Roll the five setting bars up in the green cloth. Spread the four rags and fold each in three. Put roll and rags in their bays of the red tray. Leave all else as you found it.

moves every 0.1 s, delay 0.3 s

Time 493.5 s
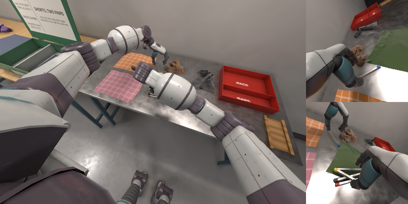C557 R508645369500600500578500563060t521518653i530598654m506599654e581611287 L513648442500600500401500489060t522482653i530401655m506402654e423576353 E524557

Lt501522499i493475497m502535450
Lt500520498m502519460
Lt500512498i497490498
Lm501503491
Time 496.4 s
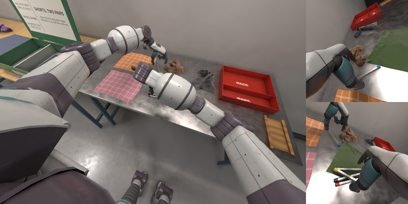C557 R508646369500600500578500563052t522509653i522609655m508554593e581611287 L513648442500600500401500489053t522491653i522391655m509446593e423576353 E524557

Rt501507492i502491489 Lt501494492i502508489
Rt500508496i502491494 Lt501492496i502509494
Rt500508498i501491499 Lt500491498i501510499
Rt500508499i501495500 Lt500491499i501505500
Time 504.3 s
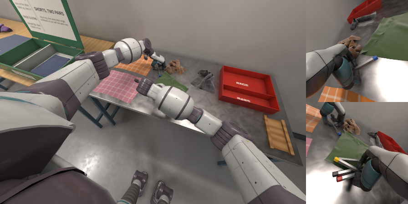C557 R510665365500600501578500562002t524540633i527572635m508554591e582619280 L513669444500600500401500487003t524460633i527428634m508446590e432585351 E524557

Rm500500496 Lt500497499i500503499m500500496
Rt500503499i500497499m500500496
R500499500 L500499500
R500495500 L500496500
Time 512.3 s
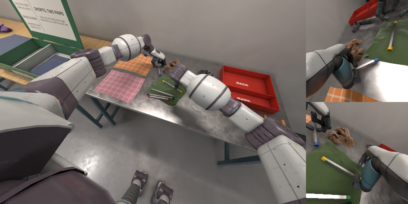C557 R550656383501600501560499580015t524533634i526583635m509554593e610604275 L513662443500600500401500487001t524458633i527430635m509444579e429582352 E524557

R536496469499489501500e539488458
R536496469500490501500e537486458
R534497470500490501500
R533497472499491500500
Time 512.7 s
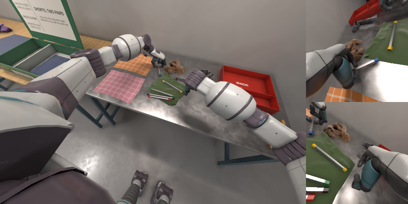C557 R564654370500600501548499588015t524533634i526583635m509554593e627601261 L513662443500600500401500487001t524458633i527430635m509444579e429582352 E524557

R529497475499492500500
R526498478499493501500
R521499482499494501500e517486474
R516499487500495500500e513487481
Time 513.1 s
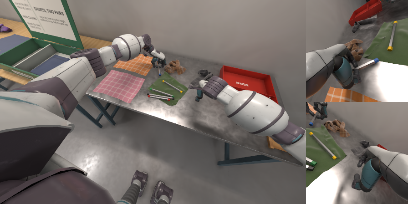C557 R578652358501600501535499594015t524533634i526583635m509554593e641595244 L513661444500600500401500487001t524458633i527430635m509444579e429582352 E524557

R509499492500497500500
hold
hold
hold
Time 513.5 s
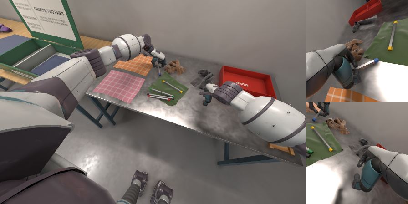C557 R587652351500600501527499596015t524533634i526583635m509554593e648589232 L513662444500600500401500487001t524458633i527430635m509444579e429582352 E524557

L500499500
L500496498500499500500
L501492497
L501488495500499500500e489492501
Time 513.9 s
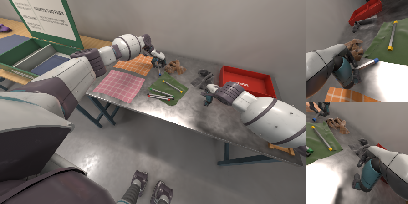C557 R587652351500600500527500596015t524533634i526583635m509554593e649589231 L513662443500600500401500487001t524458633i527430635m509444579e429582352 E524557

L501486494500499500500
L501488493500498500500
L501492492500498500500
L502496490500497500500
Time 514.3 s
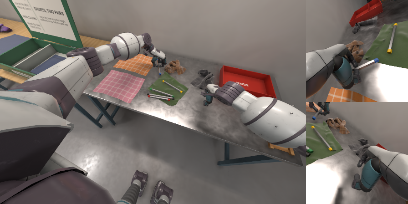C557 R587651351500600500527500596015t524533634i526583635m509554593e649589231 L513658442500600500401500486001t524458633i527430635m509444579e426581352 E524557

L503498489500496500500
L505500485499495499500
L507500482499494499500
L507501479500493500500
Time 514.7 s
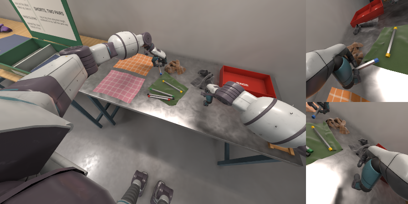C557 R587652351500600500527500596015t524533634i526583635m509554593e649589231 L513655439499600501402500482001t524458633i527430635m509444579e420579351 E524557

L509501477500492500500
L510502475500490500500e483493497
L511502473500489500500
L512501472500489499500
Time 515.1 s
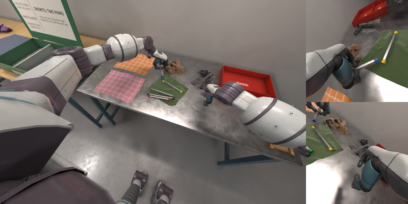C557 R587652351500600500527500596015t524533634i526583635m509554593e649589231 L517656431500600500404500473001t524458633i527430635m509444579e414578349 E524557

L513501471500489499500
L513502471500488500500
L513502470500488500500
L513502470499488500500
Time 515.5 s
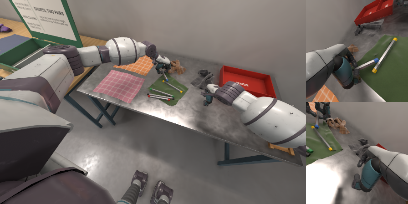C557 R587652351500600500527500596015t524533634i526583635m509554593e649589231 L521657420500600500409500458001t524458633i527430635m509444579e407576348 E524557

L512502471499488500500
L512502473500489500500
L512502474500490500500
L511502476500490500500
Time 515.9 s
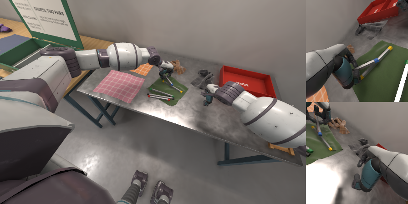C557 R587652351500600500527500596015t524533634i526583635m509554593e649589231 L527657407500600500418500443001t524458633i527430635m509444579e404577346 E524557

L510501479500491500500e505508499
L509501481500492501500e506506499
L508501483500493501500e506507499
L507501487500495500500e505507499
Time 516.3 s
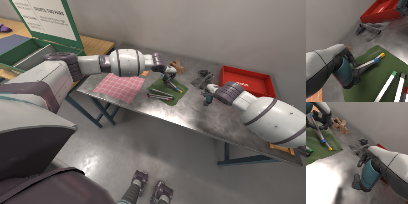C557 R587651351500600500527500596015t524533634i526583635m509554593e649589231 L531658398501600500426500432001t524458633i527430635m509444579e404582345 E524557

L504502490500496500500e503505499
L502500495
hold
hold
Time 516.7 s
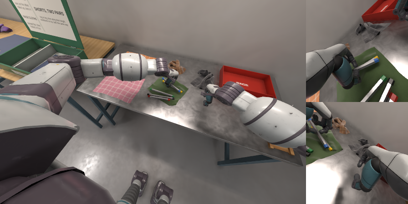C557 R587652351500600500527500596015t524533634i526583635m509554593e649589231 L535659391500600500434500425001t524458633i527430635m509444579e406585344 E524557

hold
L499501501
L497504501500499500500
L496507502500498500500
L495508503
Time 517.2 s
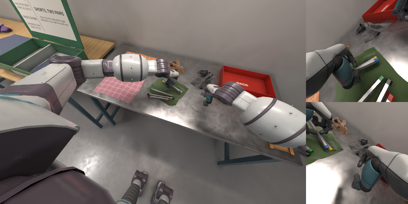C557 R587652351500600500527500596015t524533634i526583635m509554593e649589231 L535659390500600500435500424001t524458633i527430635m509444579e406585344 E524557

L495508503500498500500
L495508502
L496507501500499500500
L497505501
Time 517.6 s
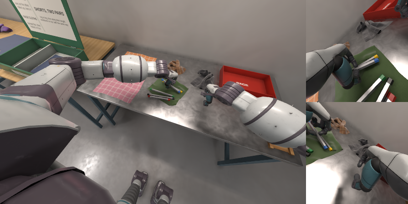C557 R587652351500600500527500596015t524533634i526583635m509554593e649589231 L534661390500600500436500423001t524458633i527430635m509444579e406586343 E524557

L499502501500499500500
hold
hold
hold
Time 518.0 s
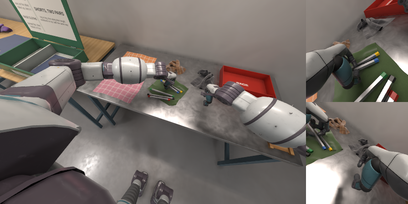C557 R587652351500600500527500596015t524533634i526583635m509554593e649589231 L532665391500600500438500422001t524458633i527430635m509444579e405588342 E524557

L500500500t500497499i501503498
Lt501500500i500501500
Lt500501500i500499500
hold
Lt500501500i500498500
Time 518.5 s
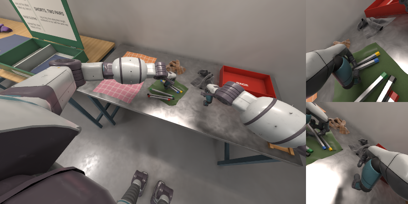C557 R587652351500600500527500596015t524533634i526583635m509554593e649589231 L532665392500600500438500421001t524458633i527430635m509444579e405588342 E524557

Lt500502500i500498500
Lt500506500i499494500m500500501
Lt500505500i499492500m500501506
Lt500502500m500500507
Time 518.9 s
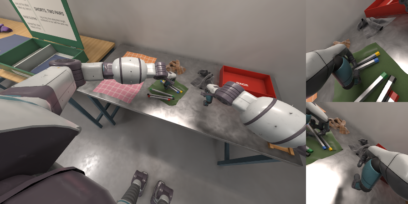C557 R587652351500600500527500596015t524533634i526583635m509554593e649589231 L532665392500600500438500421003t524460634i527429635m509444579e405588342 E524557

Lm500500507
Lm500500507
Lm500501506
Lm500501505
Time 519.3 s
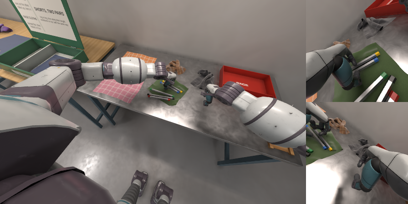C557 R587652351500600500527500596015t524533634i526583635m509554593e649589231 L532665392500600500438500421011t524464633i526421635m509445585e405588342 E524557

Lm500500503
hold
L500497500t500502500i499496500
L500491500
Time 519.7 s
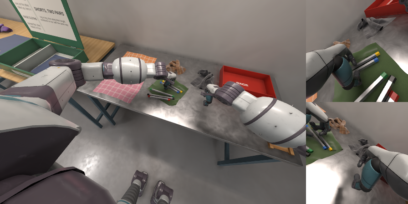C557 R587652351500600500527500596015t524533634i526583635m509554593e649589231 L532665392500600500438500421010t524463633i526420635m508446592e405588342 E524557

L500487500t500502500
L500487500i500501500
L498491498i500501500
L497495496500498500500
L493498491500496500500
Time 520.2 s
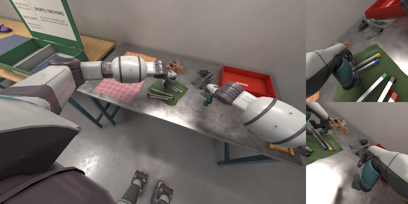C557 R587652351500600500527500596015t524533634i526583635m509554593e649589231 L532662391500600500438500421014t524465633i525417635m509446593e405587343 E524557

L490500485500494500500e491500496
L485500480500491501500
L482500476500490501500
L481500473500489500500
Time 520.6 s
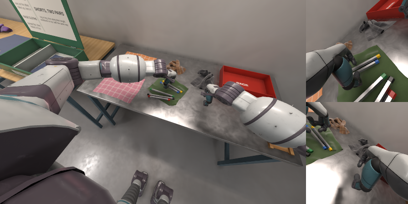C557 R587652351500600500527500596015t524533634i526583635m509554593e649589231 L530659390500600500441500420014t524466633i526418635m509446593e403586342 E524557

L480501471500488500500
L479500471500487501500e487504491
L479500472500487501500e488503492
L481500474500489501500e489504492
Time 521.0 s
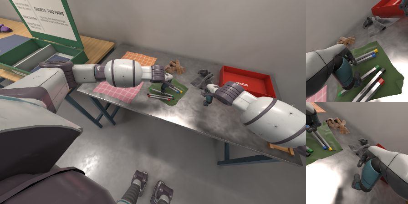C557 R587652351500600500527500596015t524533634i526583635m509554593e649589231 L524659380501600500452500412014t524466633i526418635m509446593e397587338 E524557

L483501475499490501500e491505492
L486500480499491501500e494504494
L489500485500493501500e496502496
L493501491500496501500
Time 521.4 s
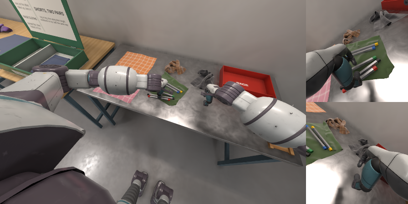C557 R587652351500600500527500596015t524533634i526583635m509554593e649589231 L515659368501600501469501405014t524466633i526418635m509446593e391589334 E524557

L497501496
hold
hold
L500503501
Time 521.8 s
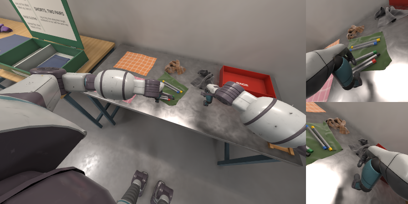C557 R587652351500600500527500596015t524533634i526583635m509554593e649589231 L510659362501600501479501402014t524466633i526418635m509446593e389591332 E524557

L500506501
L500509502500499500500
L499509503
L499509503500499500500
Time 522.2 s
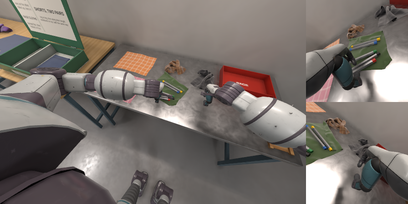C557 R587652351500600500527500596015t524533634i526583635m509554593e649589231 L510660362500600500479500402014t524466633i526418635m509446593e389591332 E524557

L500508502500499500500
L500506499
L499503497
L499502495
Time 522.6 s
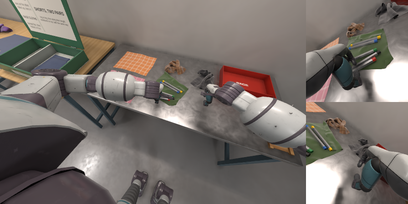C557 R587652351500600500527500596015t524533634i526583635m509554593e649589231 L510663362500600500480500402014t524466633i526418635m509446593e389592331 E524557

L499502495
L499503494
L499503494
L499504494
